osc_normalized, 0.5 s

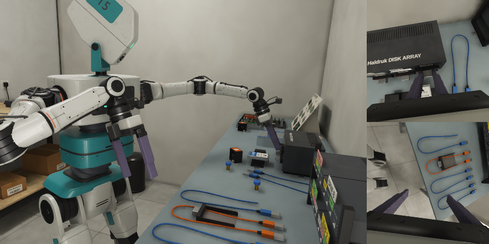R 417 -139 150, 33 9 -94, 94 -16 31, 128. L 594 572 109, 44 14 -88, 30 -95 0, 29. Base. Camera 968 -675 478, -58 79 -22, 80 60 4

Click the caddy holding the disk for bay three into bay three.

[0.000, 0.000, 0.000, 0.000, 0.000, 0.000, -1.00, -0.022, -0.018, 0.000, 0.009, -0.006, -0.009, 1.00, 0.000, 0.000, 0.000]
